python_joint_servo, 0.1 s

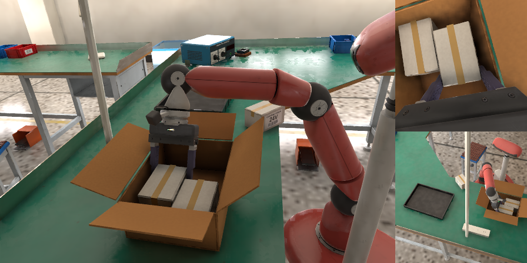R joints -58 21 6 60 23 89 -68, 230 521 65, -30 33 -89, 73 68 1, 79. Torso joints 187. Camera -290 742 475, 76 -44 -47, -53 -84 -7
arm.servo_j([-1.018, 0.359, 0.102, 1.056, 0.393, 1.547, -1.189])
arm.gripper.move(0.079)
torso.move(0.187)

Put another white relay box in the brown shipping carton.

arm.servo_j([-1.028, 0.376, 0.109, 1.041, 0.389, 1.552, -1.186])
arm.gripper.move(0.062)
